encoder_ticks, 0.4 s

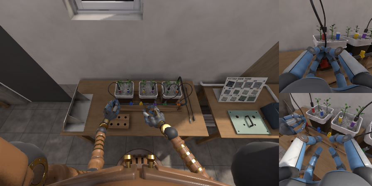R joints -38 -34 11 118 12 -25 128, 483 -65 248, 74 45 -50, 6 -79 -61, 41, tips 0 -30 179, 30 0 179, 0 31 179, -30 0 179. L joints 10 -10 4 65 135 -52 -6, 614 216 169, 93 -35 9, -29 -60 74, 4, tips 0 9 179, 13 -2 181, 6 -15 176, -12 2 175. Torso joints 617. Base. Head 0 57. Camera 102 0 1116, 54 0 -84, 0 -100 0
1616,1659,2171,3393,2183,1767,3509,41,0,-30,179,30,0,179,0,31,179,-30,0,179,2162,1937,2089,2785,3584,1462,1982,4,0,9,179,13,-2,181,6,-15,176,-12,2,175,617,0,0,2048,2048,2699

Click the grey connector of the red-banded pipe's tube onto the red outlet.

1615,1660,2172,3393,2183,1765,3509,41,0,-30,178,31,0,178,0,30,179,-31,1,179,2167,1956,2089,2734,3592,1440,1959,0,0,-20,157,-32,0,145,0,18,151,18,0,151,617,0,0,2048,2048,2699
